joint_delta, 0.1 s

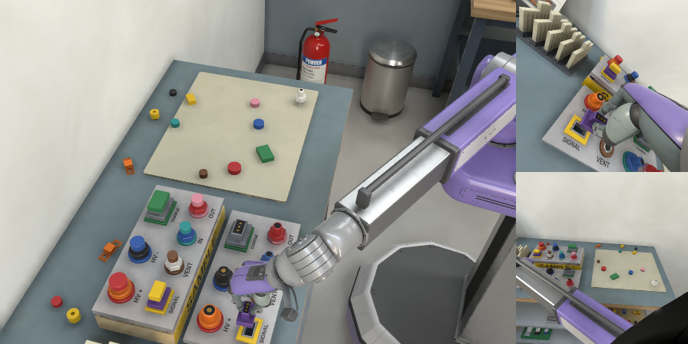R joints -66 91 244 -33 -74 65, 451 689 104, 0 -1 -100, 99 10 0, 0, tips 15 36 122, 16 62 122, 7 32 70, -8 29 64, -17 30 56. Torso joints 696. Base. Camera 230 1204 1086, 25 -64 -72, -93 -38 1

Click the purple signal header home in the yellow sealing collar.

R497490501503516501500t504517493i502485496m500500500r499500499l501500501 B500500500
